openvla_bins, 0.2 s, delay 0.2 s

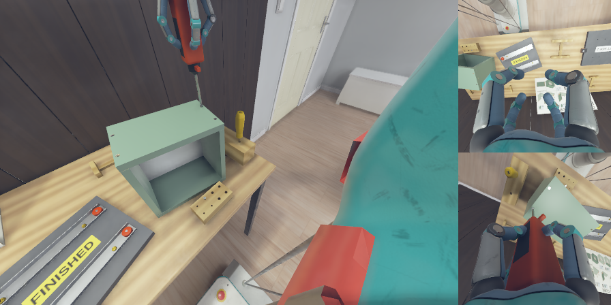R -84 -234 327, -5 69 72, -88 32 -36, 34, tips 0 -24 120, 24 0 120, 0 23 122, -24 0 121. L -394 34 -116, 1 70 71, -5 71 -70, 48, tips 0 31 123, 31 0 123, 0 -30 123, -30 0 123. Base. Head -46 46. Camera 462, 0 -70 -72

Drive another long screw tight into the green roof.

128 128 128 128 128 128 39 128 128 128 128 128 128 128 128 128 128 128 128 128 128 128 128 128 128 97 128 128 128 128 128 128 128 128 128 128 128 128 128 128 128 128 128
